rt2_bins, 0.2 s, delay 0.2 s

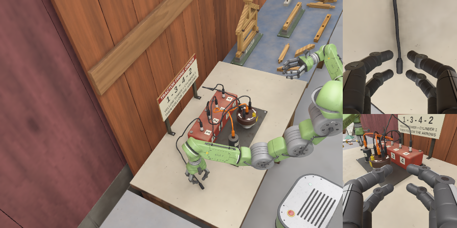R 454 -242 186, 50 84 -19, 86 -51 0, 21, tips 18 -19 147, 18 19 147, -18 19 147, -18 -19 147. L 498 514 46, 1 -1 -100, -41 -91 0, 21, tips 19 19 147, 18 -18 146, -18 -18 146, -18 19 147. Base. Camera -132 1077 1423, 54 -42 -73, -73 -66 -16

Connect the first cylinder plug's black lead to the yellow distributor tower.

0 128 128 128 128 128 128 212 128 128 128 128 128 128 128 128 128 128 128 128 128 128 118 129 127 128 213 128 128 128 128 128 128 128 128 128 128 128 128 128 128 128
